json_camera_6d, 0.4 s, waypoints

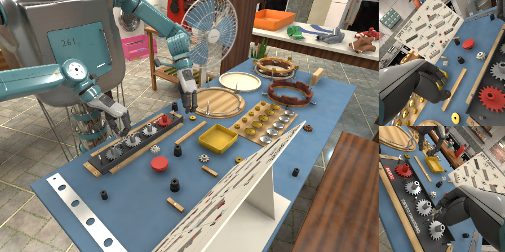R -229 17 758, -1 80 61, 96 18 -22, 6, tips 16 37 124, 25 58 125, 6 58 125. L -8 -69 848, -1 80 60, -44 -54 72, 21, tips 15 -29 124, 24 -65 125, 7 -65 125. Base. Camera 560, 1 -80 -60
{"right": {"position": [-0.229, 0.017, 0.758], "rotation": [0.284, -0.579, 0.764, 0.959, 0.178, -0.221], "gripper": 0.006, "thumb": [0.016, 0.037, 0.124], "index": [0.025, 0.058, 0.125], "middle": [0.006, 0.058, 0.125]}, "left": {"position": [-0.008, -0.069, 0.848], "rotation": [-0.899, 0.255, -0.356, -0.438, -0.545, 0.715], "gripper": 0.021, "thumb": [0.015, -0.029, 0.124], "index": [0.024, -0.065, 0.125], "middle": [0.007, -0.065, 0.125]}, "base": [0.000, 0.000, 0.000]}

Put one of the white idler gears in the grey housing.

{"right": {"position": [-0.239, 0.035, 0.775], "rotation": [0.283, -0.579, 0.765, 0.959, 0.182, -0.216], "gripper": 0.000, "thumb": [0.015, 0.050, 0.119], "index": [0.023, 0.051, 0.122], "middle": [0.006, 0.051, 0.122]}, "left": {"position": [-0.008, -0.069, 0.848], "rotation": [-0.899, 0.255, -0.356, -0.438, -0.545, 0.715], "gripper": 0.021, "thumb": [0.015, -0.029, 0.124], "index": [0.024, -0.065, 0.125], "middle": [0.007, -0.065, 0.125]}, "base": [0.000, 0.000, 0.000]}
